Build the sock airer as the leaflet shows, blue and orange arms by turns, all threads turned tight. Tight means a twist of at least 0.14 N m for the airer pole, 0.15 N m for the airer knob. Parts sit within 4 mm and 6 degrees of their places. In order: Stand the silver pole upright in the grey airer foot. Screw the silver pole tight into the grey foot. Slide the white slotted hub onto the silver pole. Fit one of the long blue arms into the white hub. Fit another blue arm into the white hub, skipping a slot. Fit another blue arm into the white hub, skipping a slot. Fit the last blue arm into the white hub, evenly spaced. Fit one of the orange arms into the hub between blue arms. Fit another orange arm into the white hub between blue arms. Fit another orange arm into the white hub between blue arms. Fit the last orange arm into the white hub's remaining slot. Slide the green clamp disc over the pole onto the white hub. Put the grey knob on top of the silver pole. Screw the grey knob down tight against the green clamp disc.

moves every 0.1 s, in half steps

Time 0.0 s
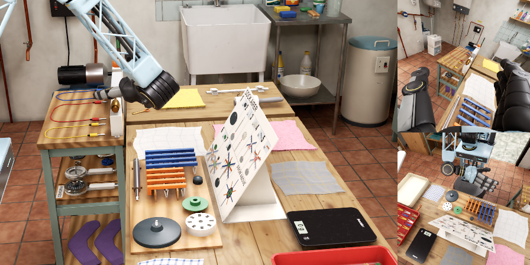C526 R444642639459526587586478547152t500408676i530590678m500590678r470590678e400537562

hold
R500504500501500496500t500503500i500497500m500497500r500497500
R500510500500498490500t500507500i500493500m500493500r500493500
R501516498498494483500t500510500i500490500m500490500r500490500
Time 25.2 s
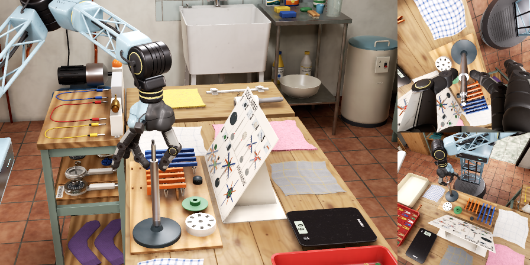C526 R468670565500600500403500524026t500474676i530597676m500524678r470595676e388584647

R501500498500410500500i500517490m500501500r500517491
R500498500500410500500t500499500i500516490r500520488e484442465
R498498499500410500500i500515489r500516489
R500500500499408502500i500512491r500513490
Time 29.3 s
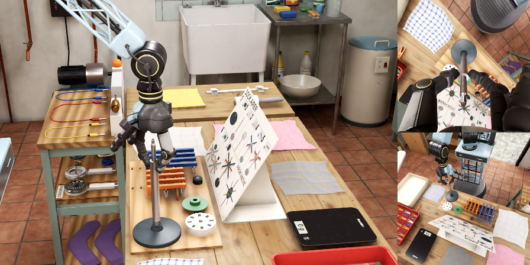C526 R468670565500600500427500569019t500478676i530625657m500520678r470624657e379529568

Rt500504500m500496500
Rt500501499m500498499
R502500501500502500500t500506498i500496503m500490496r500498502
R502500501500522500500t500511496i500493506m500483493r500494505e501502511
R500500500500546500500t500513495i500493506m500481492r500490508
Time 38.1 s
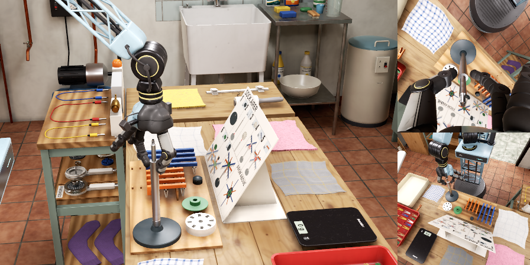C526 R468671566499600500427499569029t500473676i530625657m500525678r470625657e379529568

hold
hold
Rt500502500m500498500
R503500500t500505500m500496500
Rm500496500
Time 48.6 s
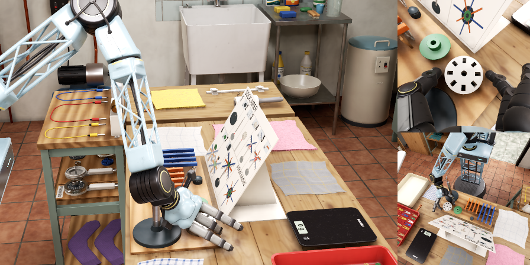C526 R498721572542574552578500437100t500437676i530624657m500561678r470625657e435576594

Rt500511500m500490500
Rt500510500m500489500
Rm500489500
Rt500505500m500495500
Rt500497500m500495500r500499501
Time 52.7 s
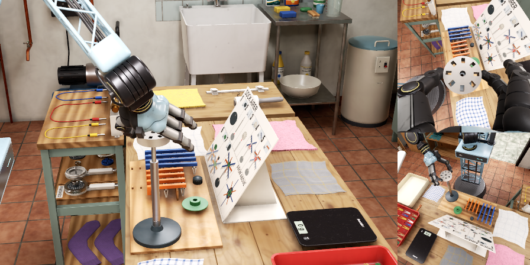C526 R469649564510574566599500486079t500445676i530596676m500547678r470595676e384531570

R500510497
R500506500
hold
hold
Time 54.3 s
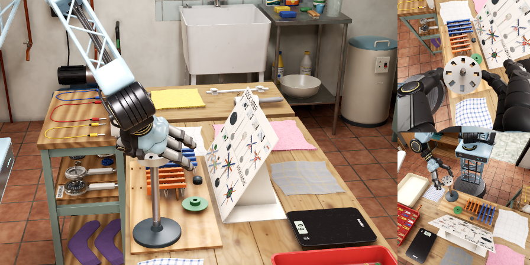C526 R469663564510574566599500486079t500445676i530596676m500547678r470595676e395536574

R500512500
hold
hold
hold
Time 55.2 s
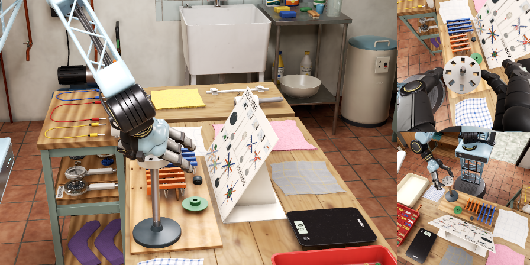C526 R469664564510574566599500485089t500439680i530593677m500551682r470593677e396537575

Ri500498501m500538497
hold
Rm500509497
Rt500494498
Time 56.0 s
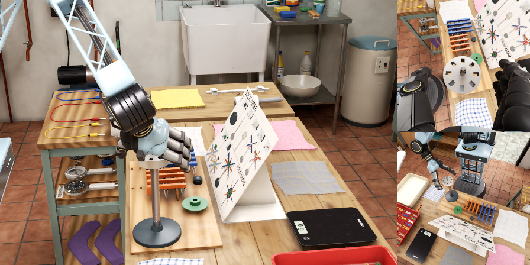C526 R469663564510574566599500485149t500413676i530585678m500585678r470585678e395536574

R500482500t500510500i500490500m500489500r500490500
R500476500t500509500i500490500m500489500r500490500
R499470502t500507500i500489500m500489500r500489500
R498466509498498499500t500506500i500489500m500489500r500489500
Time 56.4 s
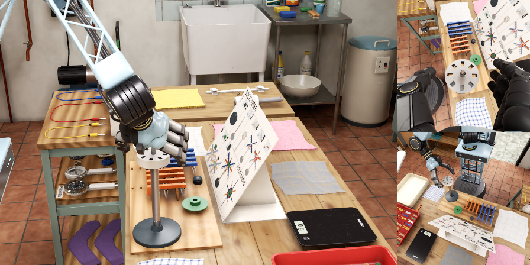C526 R469658564510574566599500486124t500424677i530572678m500571678r470572678e391534573

R499464517497494498500t500506499i500489500m500489500r500489500
R499462530495490493500t500507499i500489500m500489500r500489500
R499464540492488491500t500508499i500489500m500489500r500488500e448480495
R499468556488482486500t500509500i500489500m500489500r500488500e444480497
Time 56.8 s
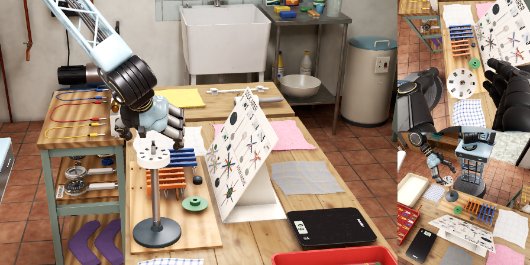C526 R469652569509576564599496491107t500430676i530561678m500560678r470561678e381530571

R500474571486474482500t500509500i500489500m500489500r500488500e442482493
R499478576483468479500t500510500i500489500m500489500r500489500e445484489
R497478574482466478500t500510500i500488500m500488500r500488500
R499480576482464478500t500511500i500488500m500488500r500488500
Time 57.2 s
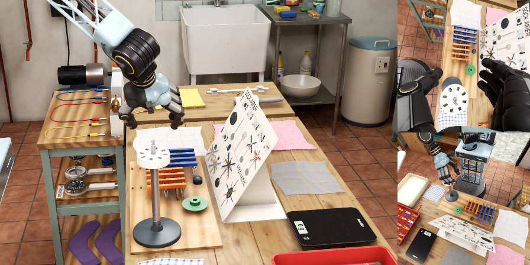C526 R468646585507583556597481515081t500441676i530546678m500545678r470545678e369526569

R497482574480462480500t500510500i500488500m500488500r500488500
R499486573482462481500t500510500i500488500m500488500r500488500
R498490570482462481500t500510500i500488500m500488500r500488500
R500496568481460482500t500511500i500488500m500488500r500488500
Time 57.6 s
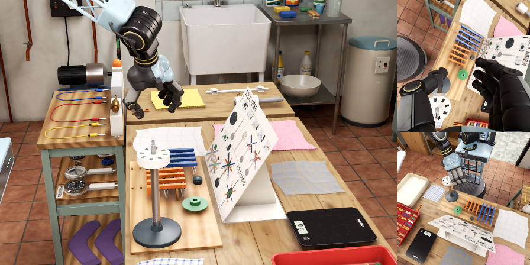C526 R468643600506589545585472545056t500452676i530532678m500531679r470531678e364525569

R498502567482460484500t500512500i500488500m500489500r500489500e497506533
R500508568481458485500t500512500i500494500m500494500r500494500
R498514567483458486500t500512500i500495500m500496500r500496500
R498520564483458486500t500513500
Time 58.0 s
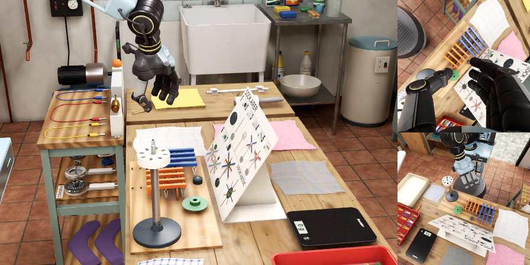C526 R468645615503594534563472573034t500465676i530522679m500522679r470522678e365527577

R499526563483458489500t500513500
R499532563482458491500t500503499i500498499m500497499r500498499
R499538563483458492500t500507497i500495498m500495498r500495498
R497542562485456493500t500503500i500500499m500500499r500499500
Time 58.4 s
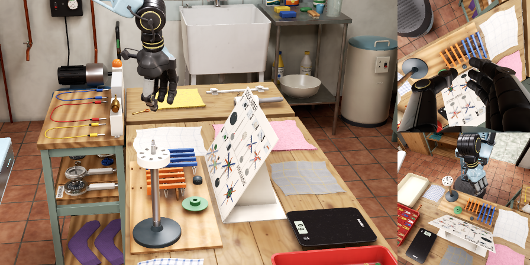C526 R468652628501598522534479592021t500474675i530519678m500519678r470519678e368531589

R499544560485456493500t500504500i500499500m500499500r500499500e518528565
R498552557484460495500t500507498i500498499m500498499r500498499e516532566
R497554556485462496500t500512495i500494498m500494498r500494498e519534563
R499556553490466497500t500500501i500502501m500502501r500502501e520534559
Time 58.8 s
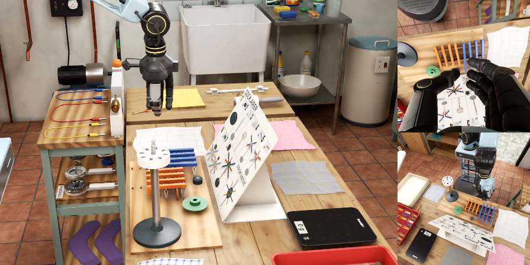C526 R468662640500599510504490599011t500481674i530516677m500516677r470516677e372538603

R499558553491472498500
R499558553493482499500
R498558552497490500500
R497558549i500501500m500501500r500501500
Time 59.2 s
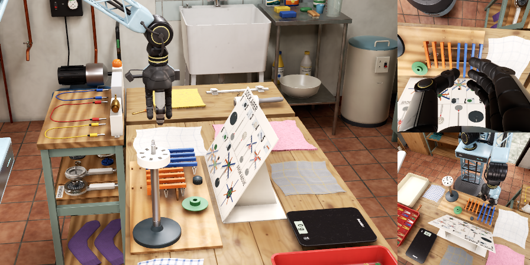C526 R468675652499600505489495599017t500479676i530520678m500520678r470520678e377545614

R498560547
R499558550501500498500e513538546
R499558550
R497556546
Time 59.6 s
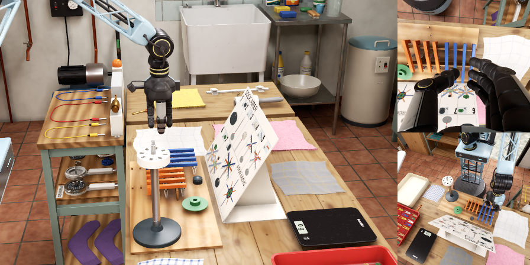C526 R467687662499600505488495599018t500478676i530520678m500520678r470520678e380554624

R499552543
R500544536
R499536530
R498526522
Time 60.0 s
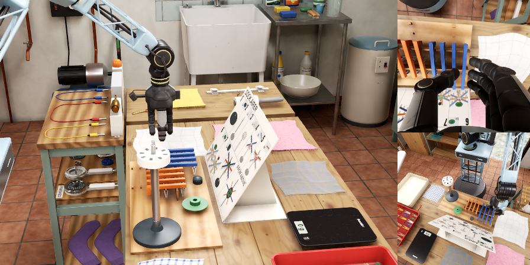C526 R468697671499600505488495599018t500478676i530520678m500520678r470520678e383560630

R499518514
R499510507
hold
hold
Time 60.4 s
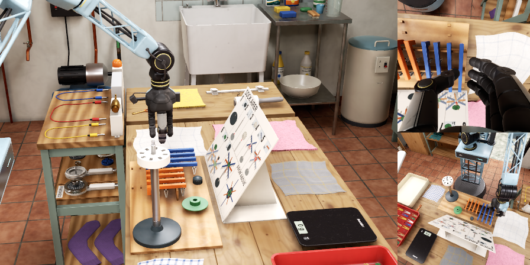C526 R467700673499600505488495599018t500478676i530520678m500520678r470520678e384562631

hold
hold
R500510500e498508509
R501522498
R501538496
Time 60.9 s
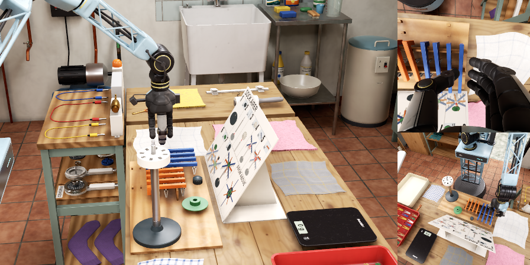C526 R467702673499600505488495599018t500478676i530520678m500520678r470520678e384563633

R502546494
R500542497
R499532504
R499522504
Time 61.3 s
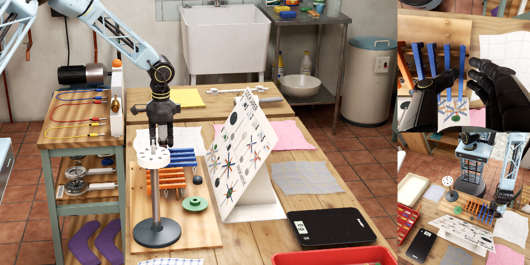C526 R468711673499600505488495599018t500478676i530520678m500520678r470520678e387567635

R499514504
R499508504500500500500
R499506502
hold
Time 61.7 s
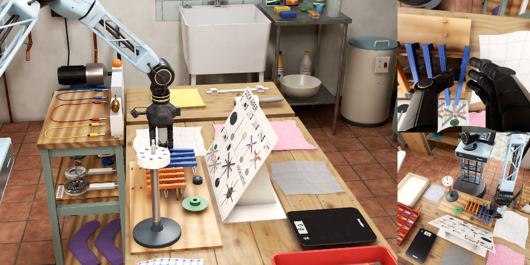C526 R467713673499600505488495599018t500478676i530520678m500520678r470520678e388569636

hold
hold
Rt500504500i500496500m500496500r500496500
Rt500505500i500495500m500495500r500495500
Rt500505500i500495500m500495500r500495500
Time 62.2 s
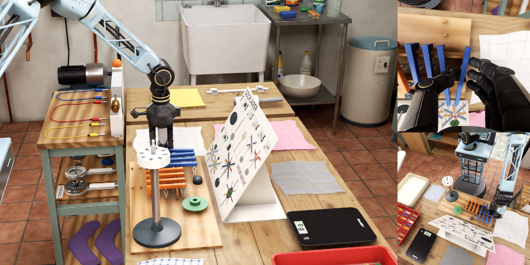C526 R467713673499600505488495599014t500480676i530518678m500518678r470518678e388569636

Rt500506500i500495500m500495500r500495500
Rt500503500i500495500m500495500r500494500
Rt500502499i500499499m500499499r500499499
Rt500510496i500495498m500495498r500495498
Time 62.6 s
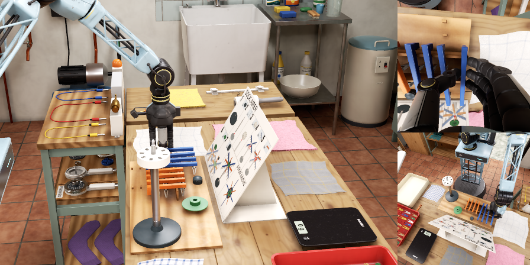C526 R467713673499600505488495599009t500482677i530515678m500515678r470515679e388569636

Rt500519491i500492496m500491496r500491496
Rt500524488i500488495m500488495r500487495
hold
R500492500i500487495m500487495r500486495
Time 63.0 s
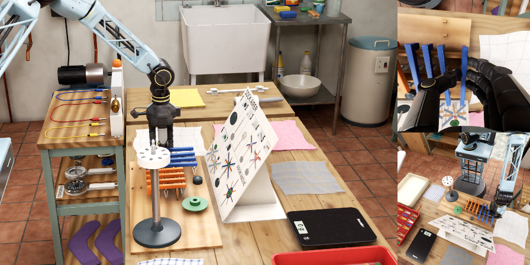C526 R467713673499600505488495599006t500485675i530514678m500514678r470514678e388569636

R500482500
R501460498e485484493
R502438494e477472484
R503422474500504500500e475458470
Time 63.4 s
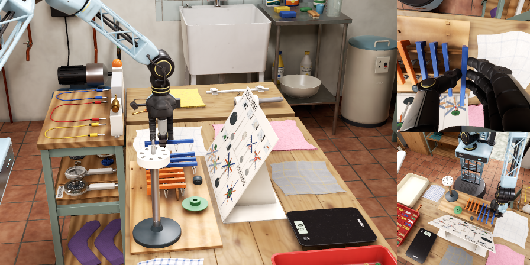C526 R468703672499600505488495599006t500485675i530514678m500514678r470514678e385565634

R506418441500510500500e478446457
R511420415500516500500e481442447
R512424405500518500500e482444442
R511426402498520499500e479448443
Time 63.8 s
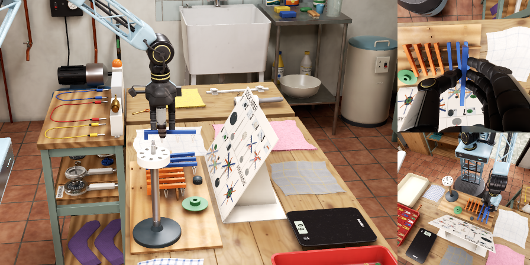C526 R470687655501600506500494600006t500485675i530514678m500514678r470514678e380553623

R512426400498522499500e478450444
R512426400498524499500e478454444
R514428399497526500500e478458444
R511426399499528502500e476462443
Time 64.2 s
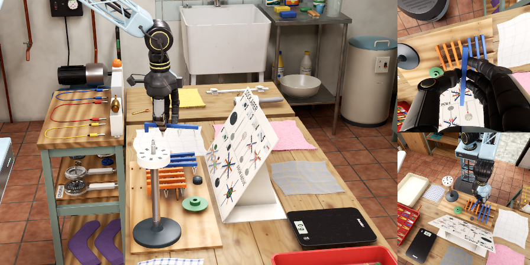C526 R472673636502600506516494599006t500485675i530514678m500514678r470514678e375542610

R512426400500528500500e476464443
R512426400498528499500e476464443
R512426400498528499500e476466443
R512426400498528499500e478470444
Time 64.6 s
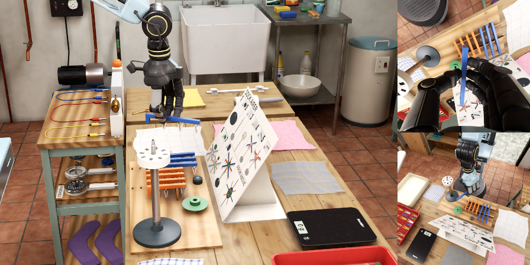C526 R474655612504600506538493592006t500485675i530514678m500514678r470514678e370534597

R511428399500528500500e478474444
R512432397500528500500e479478445
R513434396498528499500e482480448
R513438393498528499500e486482450
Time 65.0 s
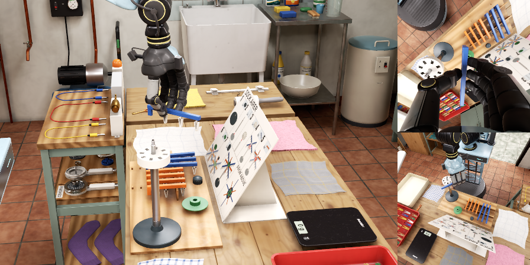C526 R476641590506600505556492582006t500485675i530514678m500514678r470514678e366529584

R514446389501526498500e490486454
R515460384501524498500e497490462
R514474382500524500500e507494472
R513496383500522500500e518500486
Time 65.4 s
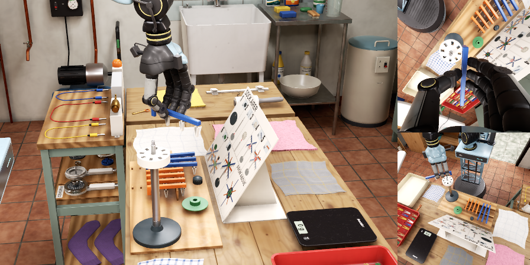C526 R479634568508600506569491572006t500485675i530514678m500514678r470514678e365526575

R514524389500522500500e532508502
R510554416498518499500e540512517
R506580457498514499500e542516528
R501576488500510497500e535516530
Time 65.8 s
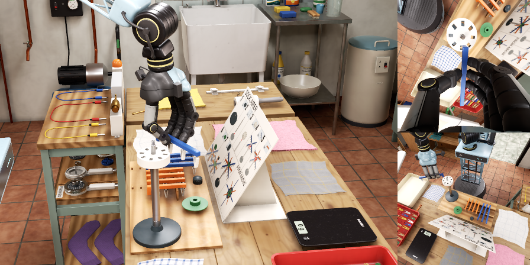C526 R480646550509599505579490561006t500485675i530514678m500514678r470514678e373529577

R500550500e521512519
R497522500
hold
hold
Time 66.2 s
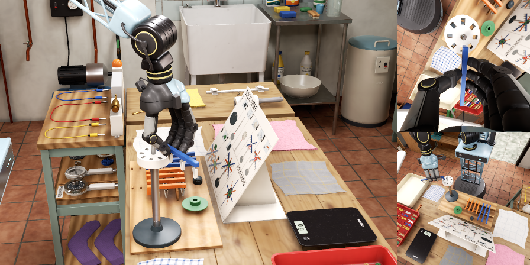C526 R480651550510599505579489560006t500485675i530514678m500514678r470514678e376530580

hold
R500500500
R501502498
R502504497
R502506494502500501500t500521490r500486494
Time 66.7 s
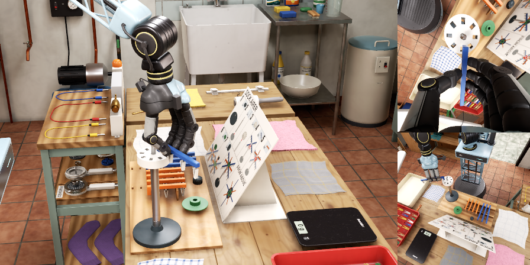C526 R481651550510599505579489560006t500485675i530514678m500514678r470514678e376531580

R503508490
R503510490503500500500
R503512492
R501512496
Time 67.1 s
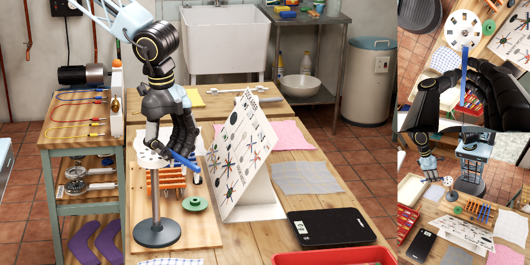C526 R481653548509599507579488560006t500485675i530514678m500514678r470514678e379531580

R500514500
R500512500
R500512500
R500510500
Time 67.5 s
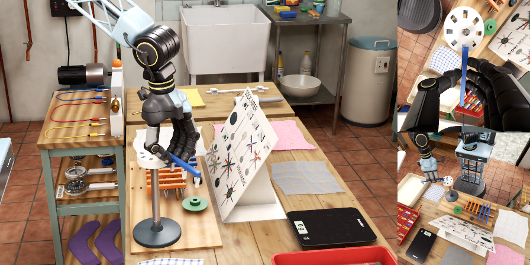C526 R481656548509599507579489560006t500485675i530514678m500514678r470514678e381532580

R500508500
hold
hold
hold
R498506499
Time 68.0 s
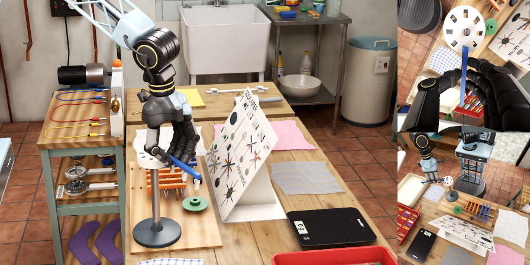C526 R481657548510599507579488560006t500485675i530514678m500514678r470514678e381532581

R498514499
R500518500
R500514500
R500508500
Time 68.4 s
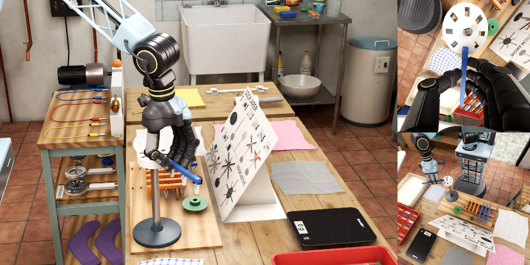C526 R481660548509599506579489560006t500485675i530514678m500514678r470514678e383533581

hold
hold
Rt500516493i500490496m500490496r500489495
Rt500506498i500497499m500497499r500496499
